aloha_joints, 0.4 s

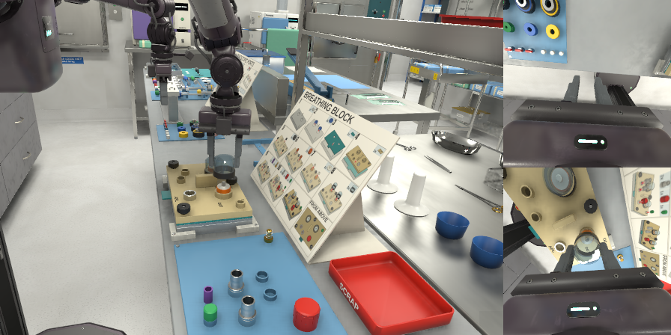R joints 107 17 -124 97 -60 12 -84, 472 -71 989, 0 -1 -100, 95 -31 0, 47. L joints 121 84 -129 118 -82 -1 -58, 368 389 1021, 0 0 -100, 0 -100 0, 27. Torso joints 835. Base. Camera 297 -837 1321, 27 87 -40, 96 -28 6
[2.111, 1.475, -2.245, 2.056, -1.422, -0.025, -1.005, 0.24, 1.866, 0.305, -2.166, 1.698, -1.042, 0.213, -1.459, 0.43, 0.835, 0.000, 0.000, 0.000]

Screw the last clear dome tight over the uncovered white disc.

[2.111, 1.477, -2.245, 2.056, -1.423, -0.025, -1.008, 0.24, 1.849, 0.299, -2.171, 1.688, -1.031, 0.204, -1.462, 0.34, 0.835, 0.000, 0.000, 0.001]
